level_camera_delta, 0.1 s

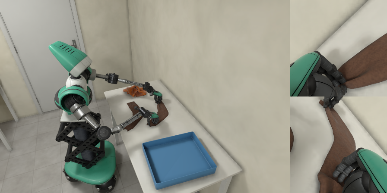R 27 1107 1213, 3 100 4, 68 -4 73, 29, tips 14 12 124, 21 58 125, 4 55 125, -12 55 122, -28 55 109. L 98 1107 1492, 5 100 0, -97 5 -22, 1, tips 15 -34 125, 21 -50 125, 4 -50 125, -12 -50 122, -28 -52 109. Base. Camera 1123, -2 57 82, 100 3 0

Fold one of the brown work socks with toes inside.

R503504502500500500493t500503500i500497500m500495500r500494500l500495500 L503505501500500500499t500492499i500503499m500504500r500503500l500503500 B500500500
